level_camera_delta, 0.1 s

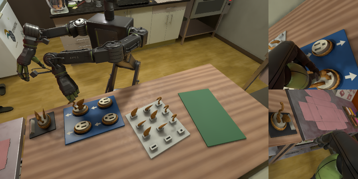R -553 531 615, 0 100 -1, -38 -1 -92, 96, tips 15 -12 123, 21 106 124, 4 106 125, -13 107 122, -28 104 102. L -331 599 476, 0 100 0, -61 0 79, 0, tips 15 -40 125, 17 -51 125, 6 -43 71, -10 -40 63, -21 -39 57. Base. Camera 728, 1 73 68, 100 -2 0

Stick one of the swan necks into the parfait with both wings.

R500500500 L501504500t502484494i503515494m500500498r500499499l500499499 B500500500
